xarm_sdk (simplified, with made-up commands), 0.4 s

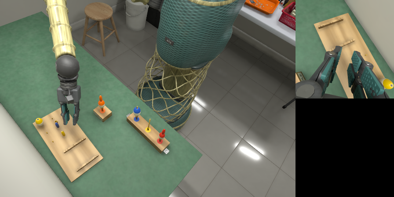R 856 -5 935, 38 36 -85, 68 -73 0, 25. Base. Camera 1005 439 1735, -48 -30 -82, -67 73 13
arm.set_servo_cartesian([855.7, -5.4, 934.5, -179.7, -31.3, 42.6])
arm.set_gripper_position(187)
base.move(0.0, 0.0, 0.0)

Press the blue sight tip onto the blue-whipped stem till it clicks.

arm.set_servo_cartesian([902.0, -71.0, 896.2, -179.7, -31.3, 41.7])
base.move(0.1, 0.0, 0.0)
